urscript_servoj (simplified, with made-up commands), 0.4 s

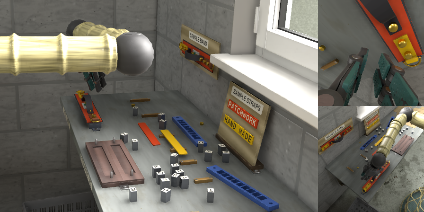R joints 90 17 87 112 -114 -76 67, 653 190 79, 35 22 -91, -52 85 1, 22. Torso joints 493. Camera 88 -1552 612, 41 86 -32, 91 -42 4
servoj([1.5691, 0.3039, 1.5097, 1.9617, -1.9871, -1.3252, 1.1724])
rq_move(205)
set_torso([0.493])

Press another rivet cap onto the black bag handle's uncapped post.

servoj([1.5693, 0.2841, 1.5178, 1.8640, -1.9368, -1.4431, 1.3604])
set_torso([0.494])
